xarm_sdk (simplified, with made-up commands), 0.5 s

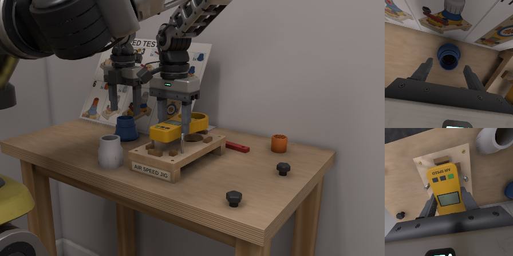R 381 -159 94, 0 0 -100, 0 100 0, 53. L 462 71 89, 0 0 -100, 0 -100 0, 75. Base. Camera -337 -677 369, 80 52 -30, 55 -84 1
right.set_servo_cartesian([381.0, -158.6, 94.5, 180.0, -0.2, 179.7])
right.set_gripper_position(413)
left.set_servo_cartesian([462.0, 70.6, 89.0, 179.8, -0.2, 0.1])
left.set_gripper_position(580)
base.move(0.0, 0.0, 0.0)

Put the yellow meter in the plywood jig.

right.set_servo_cartesian([380.2, -159.2, 85.5, 179.9, -0.1, 179.7])
right.set_gripper_position(335)
left.set_servo_cartesian([461.8, 70.8, 88.8, 179.8, -0.2, 0.1])
base.move(-0.1, 0.0, 0.0)
